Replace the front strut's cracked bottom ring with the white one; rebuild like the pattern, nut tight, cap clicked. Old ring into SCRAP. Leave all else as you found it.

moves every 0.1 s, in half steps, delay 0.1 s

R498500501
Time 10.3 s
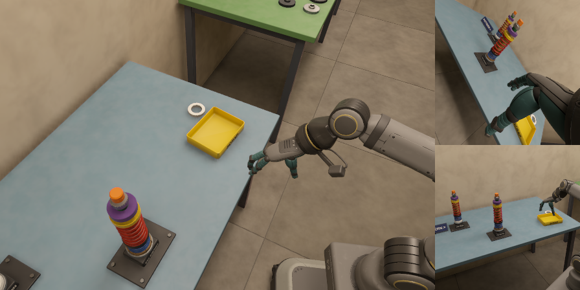C553 R538653346500600500401500510080t513490603i518589604m503590605e628616302

R498496501
R498488501e500488500
R498476501e500476500
R500464500e500460500
R500454500e500452500
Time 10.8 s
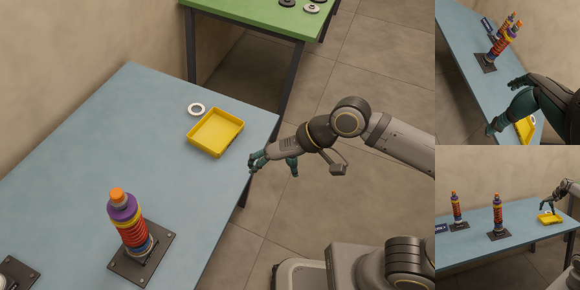C553 R538651346500600500401500510080t513490603i518589604m503590605e628613302

R500442500e500448500
R498438501e498448501
R498442501e498450501
R498448501e498450501
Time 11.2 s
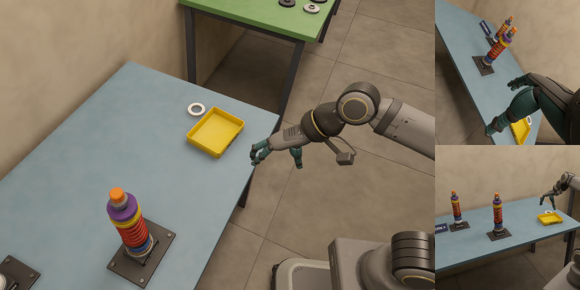C553 R538640346500600500401500510080t513490603i518589604m503590605e628604302

R498450501e500450500
R498448501e500450500
R497450500e500450500
R497450500e500450500
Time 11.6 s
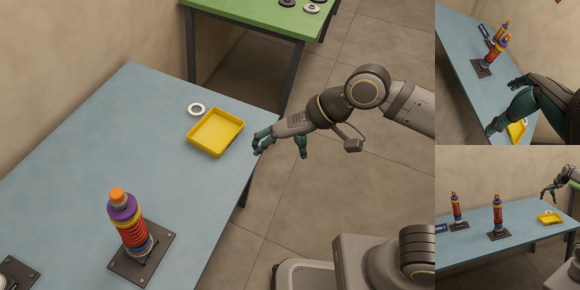C553 R538631346500600500401500510080t513490603i518589604m503590605e628595302

R498452501e500450500
R498450501e500450500
R498450501e500450500
R498450501e500450500
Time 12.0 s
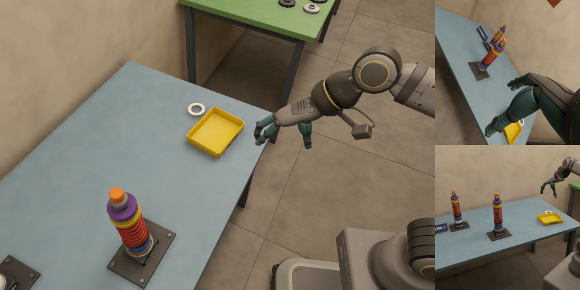C553 R538622346500600500401500510080t513490603i518589604m503590605e628586302

R498450501e500450500
R498450501e500450500
R498450501e500450500
R498452501e500450500
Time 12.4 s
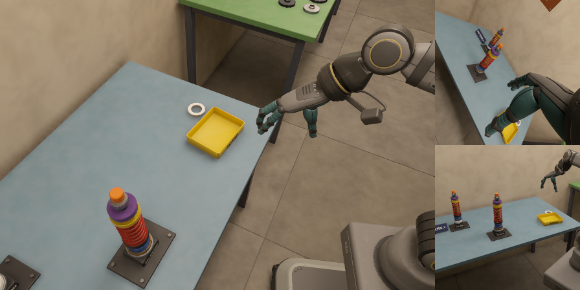C553 R538613346500600500401500510080t513490603i518589604m503590605e628577302

R498452501e500450500
R498454501e502450499
R498462501e502450499
R500476500e502464499
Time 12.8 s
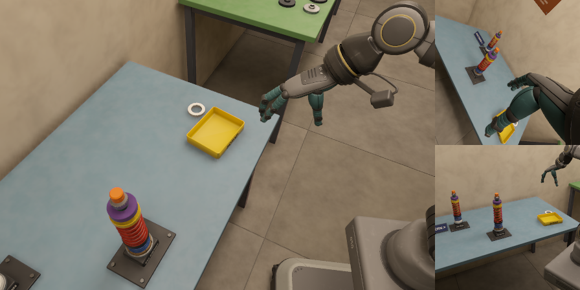C553 R538605346500600500401500510080t513490603i518589604m503590605e628568302

hold
hold
R498498501
hold
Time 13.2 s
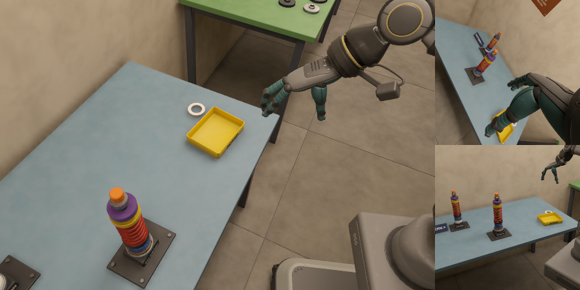C553 R538603346500600500401500510080t513490603i518589604m503590605e628566302

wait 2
B505499500
B516497500
B532494500
B546491500
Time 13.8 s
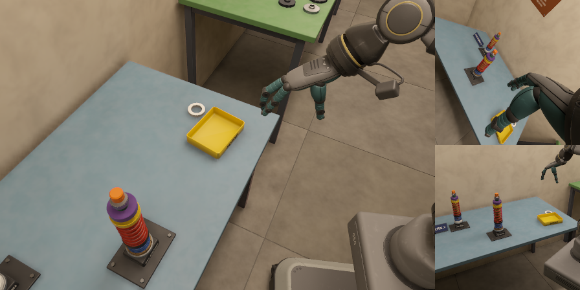C553 R535603347499600500401499510080t513490603i518589604m503590605e622566304

B555489500
B560488499
B561488499
B557489500
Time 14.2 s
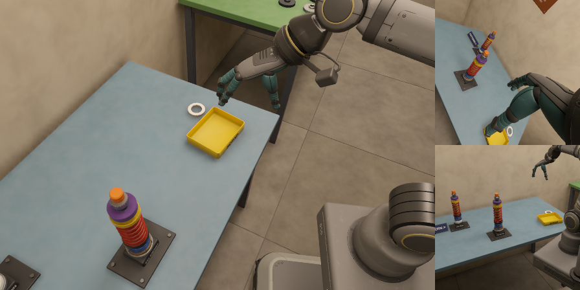C553 R513603354500600500401500511080t513490603i518589604m503590605e600566311

B549490500
B536493500
B521496500
hold
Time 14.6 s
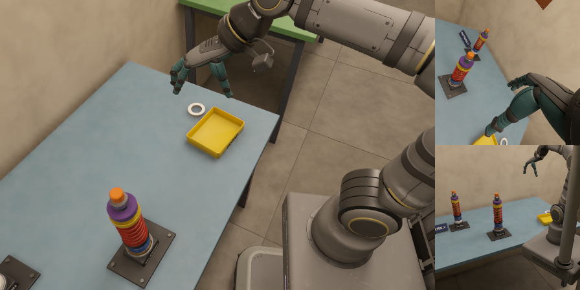C553 R494603360500600500401500511080t513490603i518589604m503590605e584566316

hold
hold
hold
hold
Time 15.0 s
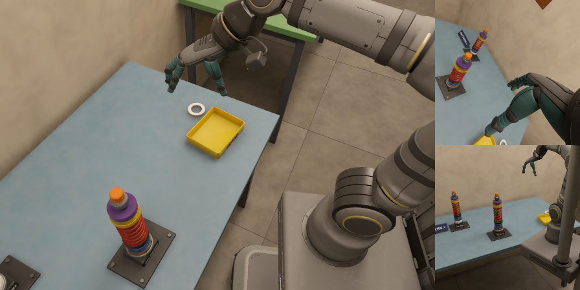C553 R495603359500600500401500510080t513490603i518589604m503590605e584566316

hold
hold
Ri501500500m501500500
Ri502500500m502500500
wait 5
R478518479500494500500t500504501i500492501m500495500
R458538457500490500500t500510501i500487501m500489500
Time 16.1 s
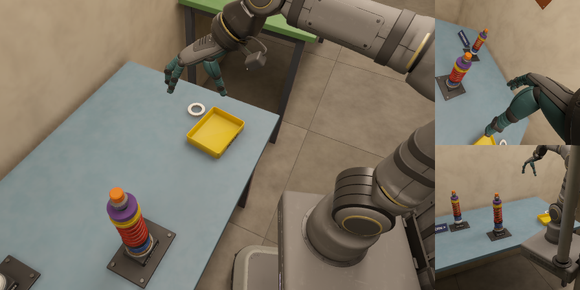C553 R494603359500600500401500510080t513490603i520588604m505589605e584566316

R435558434500484500500t500512501i500487500m500488500
R426566426500484500500t500511500i500496500m500489500
R422566421500482500500t500504500i500497500m500495500
R423560418500482500500t500501500i500499500m500499500
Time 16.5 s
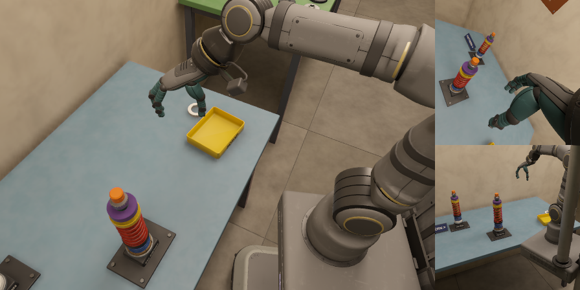C553 R483613348500600500400500501060t513503605i520576605m505576605e579565317

R424552420500484500500t500513500i500491500m500494499
R425544421498486501500t500502500i500499500m500498500
R427534423498488501500t500512499i500494500m500493499
R428528425498488501500t500496500i500503500m500501501
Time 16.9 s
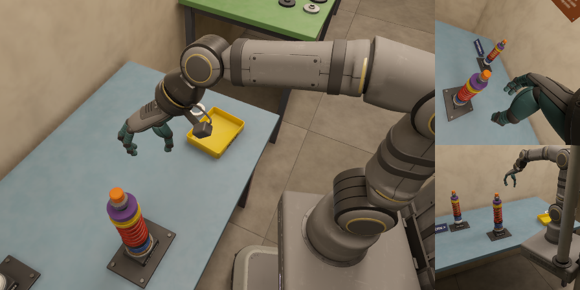C553 R470622334500600500400500492049t513509605i520571605m505572605e569565318

R430520428500490500500m500502500
R439514436500492500500
R459508458
R481504479
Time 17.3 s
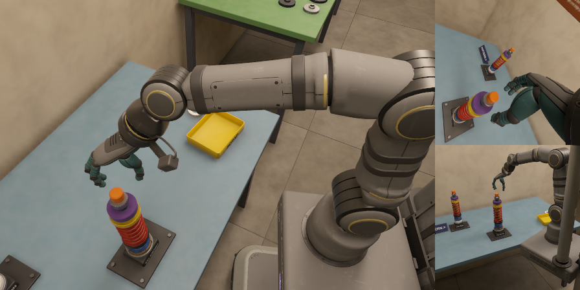C553 R458626321501600500401501486054t513506605i520573605m505573605e560566319

hold
hold
hold
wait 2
R499498506
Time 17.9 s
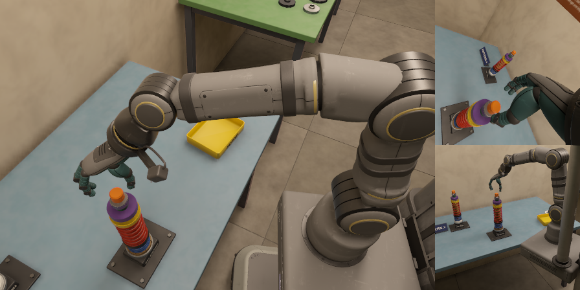C553 R457626320500600500401500485054t513506605i520573605m505573605e559566319

hold
hold
hold
hold
R501520502t500503500i500495500m500495501
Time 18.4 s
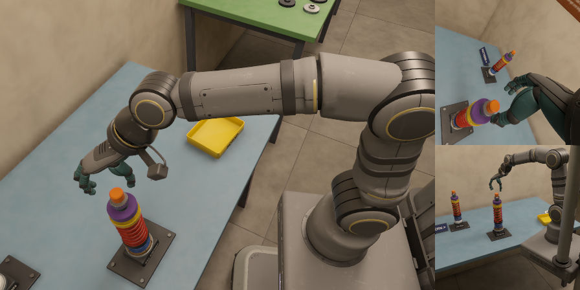C553 R457626320500600500401500485054t513506605i520573605m505573605e559566319

R502538503
R501550504t500503500m500495500
R500544503t500503500i500495500m500494500
R498532501t500503500i500495500m500494500
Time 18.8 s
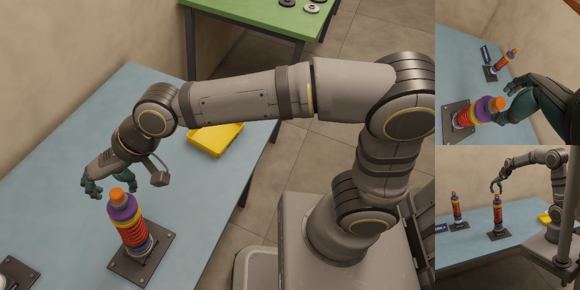C553 R457633320501600500401501485045t513509605i520567605m505567606e558567319

R500520500t500504500i500495500m500495500
R498510501t500504500i500495500m500494500
Rt500504500i500495500m500494500
Rt500505500i500495500m500494500
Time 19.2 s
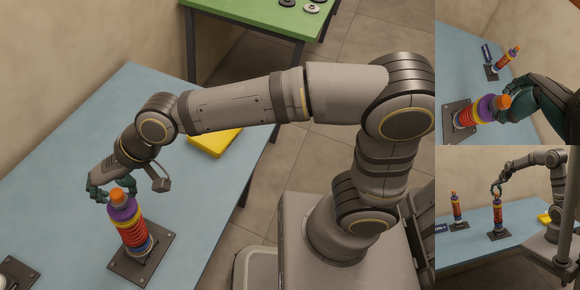C553 R457636320500600500401500485034t513513605i520561605m505559606e557567319

Rt500505500i500495500m500494500
Rt500506500i500495500m500494500
Rt500506500i500494500m500494500
Rt500506500i500494500
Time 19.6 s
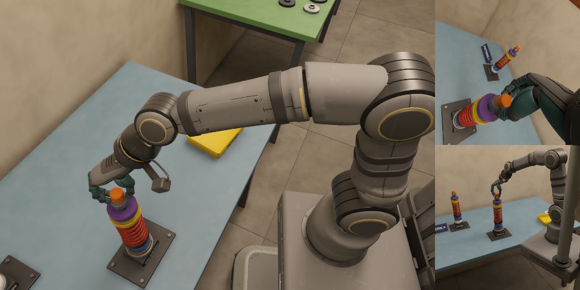C553 R457636320500600500401500485021t513520605i520555606m505553606e557567319

Rt500501500i500494500m500499499
R501500502t500510497i500496498m500494497
Rt501520494i499492497m500490495
Rt502524492i498490496m499488495
Rt501518495i498492497m499490496
hold
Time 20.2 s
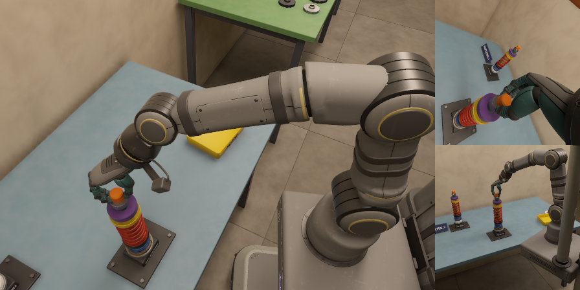C553 R457636320500600500401500485017t513522605i520553605m505552606e557567319

hold
R500496500
R500492500
R500488500
R500486503t501519494i499491497m500489495
R500482503t501521492i499489496m500488494
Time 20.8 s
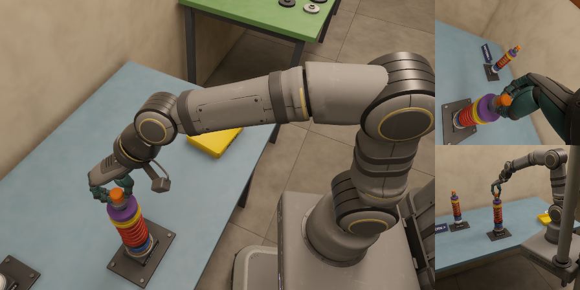C553 R457635320501600500401501485017t513522605i520553605m505552606e557567319

R500478503t502524491i498488496m500487494
R501476502t502525490m500486493
R501484502
R500490500t501524491
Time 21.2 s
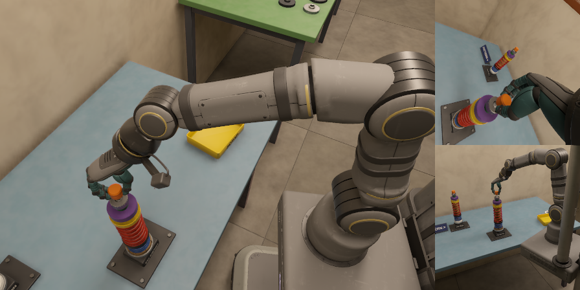C553 R457632320500600500401500486017t514523604i520552605m506552606e558566319

R500488500t501518494i499492497m498490495
R500492500t501517495m498490496
hold
hold
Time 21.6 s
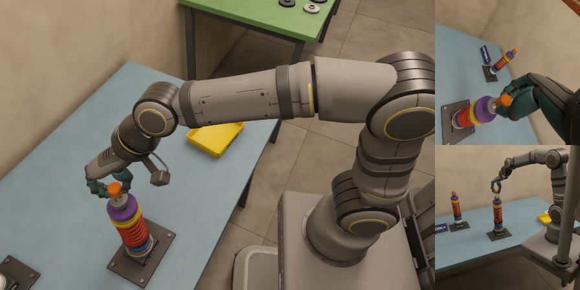C553 R457630320500600500401500485017t513522604i520552605m505552606e559566319

hold
hold
R497484522500498500500i498493498
R493470549t500516495i498494498m500491496
R487472584500496500500t500514496i499495498m500492496
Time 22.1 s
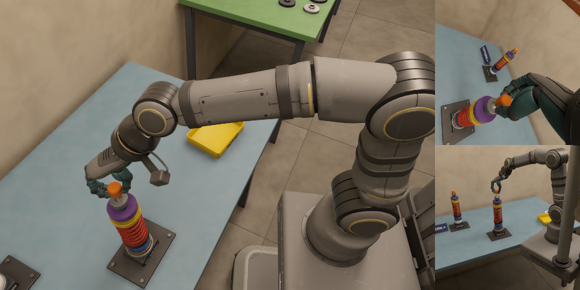C553 R457629322500600500401500485017t513522604i520552605m505552606e558567319

R485486606m500492497
R483500623500496500500t500513497i499495499
R483508628500496500500
R483524623500496500500t500515496i499494498m499491496
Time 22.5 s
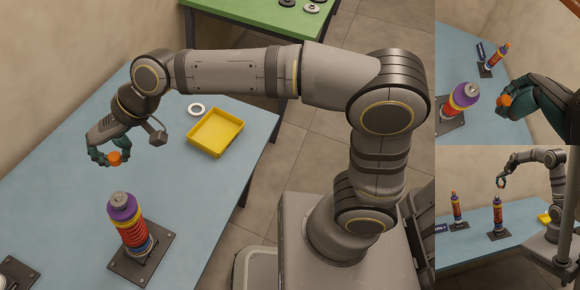C553 R455627340501600500402501483018t513522604i520552605m506552606e552569324

R484542615501496502500t501517495i499493498
R487570597501496502500
R490592574m500491496
R493612546500496500500
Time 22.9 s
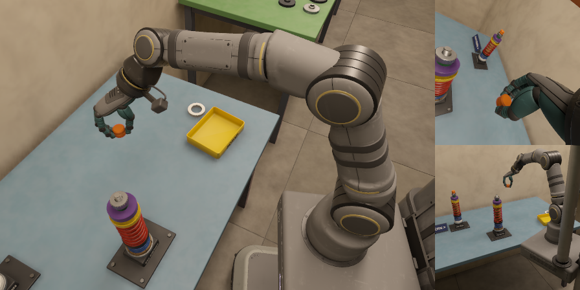C553 R452635360500600500402500480017t513522604i520552605m505552606e543574332

R496620524
R499626508t500511497i499496498m500493497
R500626503
R501628502500498500500i499496499
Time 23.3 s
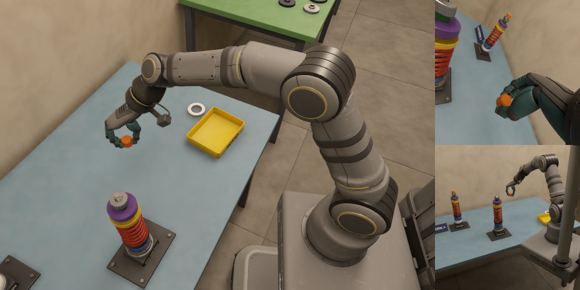C553 R451657364500600500402500479018t513521604i520552605m505552606e537579338

R500626500t500512497
R500626500t500514497i499495499
R500626500t500513497
R500626500498498501500t500514496i499494498m500492496
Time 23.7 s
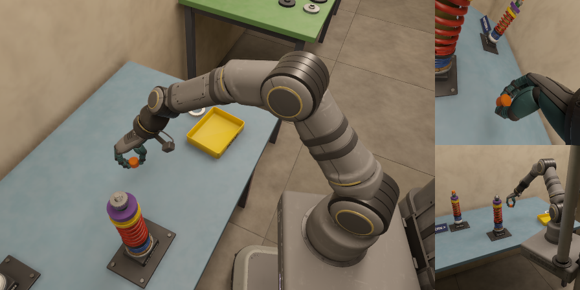C553 R451679364501600500403501477018t513522604i520552605m505552606e532588345

R500626500t501516495i499493498m500491496
R500618500t501517495
R500608500m499491496e478572537
R500584500501500502500
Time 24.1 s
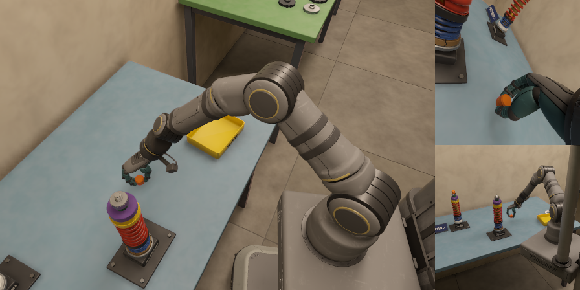C553 R451702365500600499403500477017t513522604i520552605m506552605e527601354

R500560500t500514496i499495498m499492496
R500532500t500511497m500493497
hold
Rt500512497i500496499
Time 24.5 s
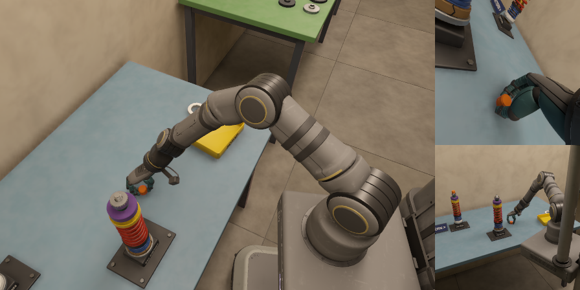C553 R451711365500600500403500477018t513521604i520552605m506552605e526607357

Rt500514497
Rt501516496i499495499m499492497
Rt500512497i499496499m499494498
R502502499t500504499i500498499m500498499
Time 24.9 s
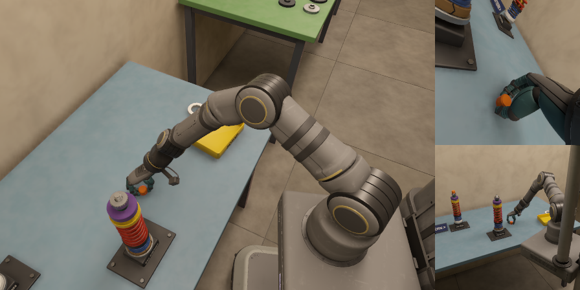C553 R451711365500600500403500477018t513521604i520552605m506552605e526607357

R503502500t500499500i500501500m501500500
Rt500498500m501501500
Rt500498500i500502500m500502500
Rt500497500i500503500m500503500
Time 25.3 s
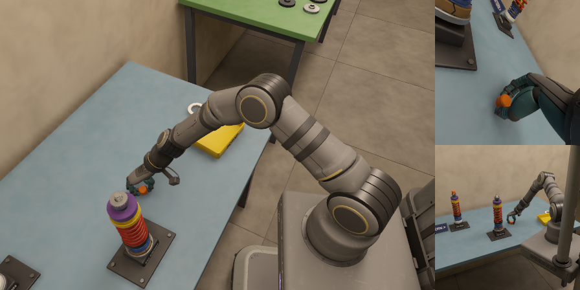C553 R451711365500600500403500477021t513520604i520553605m506553605e526607357

Rt500494500i500507500m500508500
Rt500487500i500512500m500516500
R502496499t500485500i500512500m499518499
R500474500t499486500i500510500m499516499
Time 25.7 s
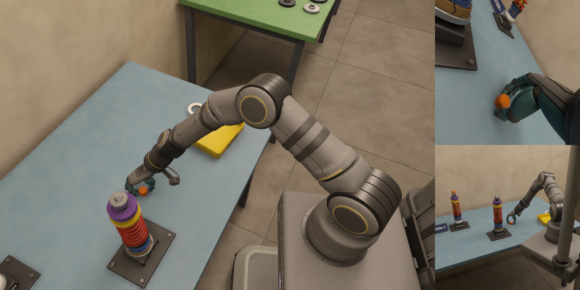C553 R452712365500600500403500477038t513513604i520563605m506564605e526607357

R497442500t499493499m499508499
R497410500500504500500t500503500i500501500m500498501
R499392498500510500500t500506500m500494501
R500380500500518500500
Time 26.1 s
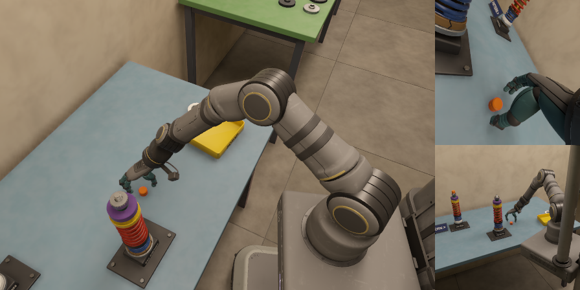C553 R451701364500600500403500478053t513506604i520569605m505573605e528597352

R500374500500522500500t500503500
R500372500499524498500
R500372500499524498500
R500372500499522498500
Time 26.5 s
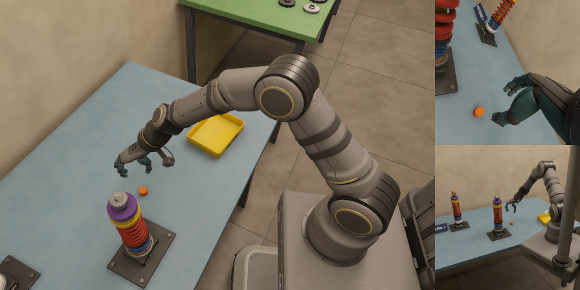C553 R451679364500600500400500491047t513509604i520569605m505569605e534583341

R500372500500522500500
R500370500500524500500
R499372498500524500500
R501372492502526499500
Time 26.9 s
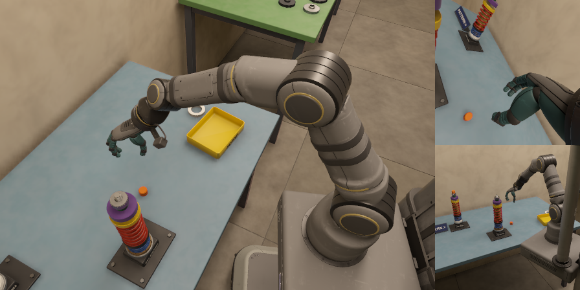C553 R451656364499600500400499505046t513510604i520569605m505569605e540575330

R502376480502530499500
R505386455500536500500
R510402431499540498500
R513428406499542498500
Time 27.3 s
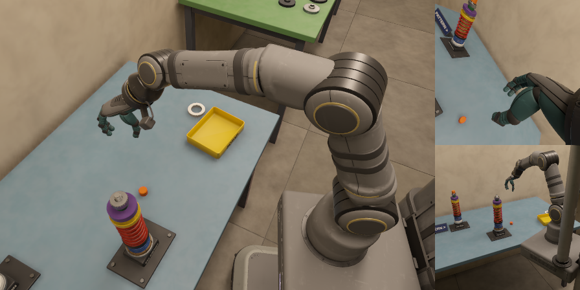C553 R452635359500600500403500524046t513510604i520569605m505569605e548570321

R516450391500542500500
R516472381500542500500
R516484375500542500500
R514498379500540500500
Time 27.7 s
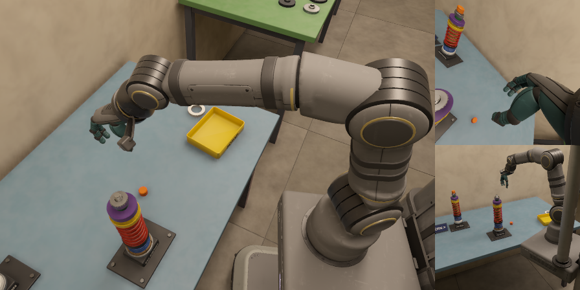C553 R455626340500600500412500547046t513510604i520569605m505569605e556567315

R515510389500540500500
R509532421500534500500
R506552452500528500500
R501564482500522500500
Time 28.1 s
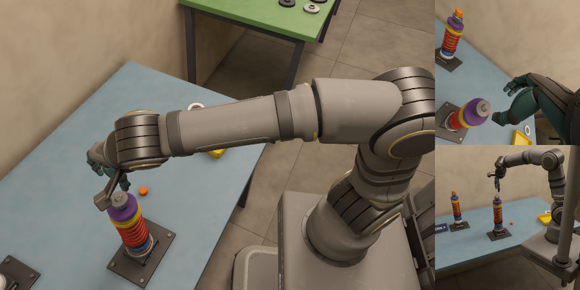C553 R457629322500600501425500566046t513510604i520569605m505569605e555567311

R501562494498516501500
R501542502
hold
hold
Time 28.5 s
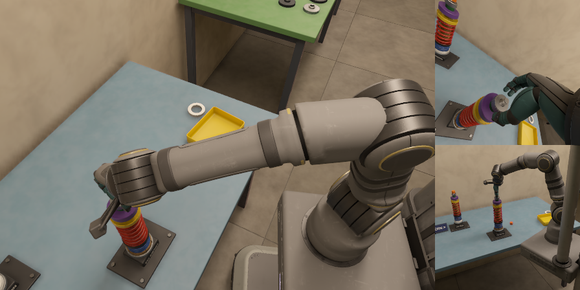C553 R458639320500600500431500572046t513510604i520569605m505569605e553568309

hold
R498504501t500503500i500497500m500497500
R498508501t500505500i500495500m500495500
Ri500495500m500495500
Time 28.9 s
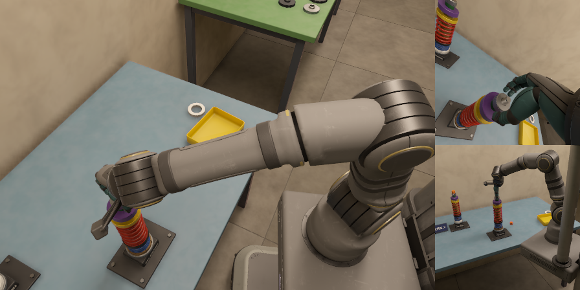C553 R458639320499600500431500572042t513512604i520566605m505566605e552569309

Rt500504500i500495500m500495500
Rt500504500i500495500m500495500
Rt500504500i500495500m500495500
Rt500504500i500495500m500495500
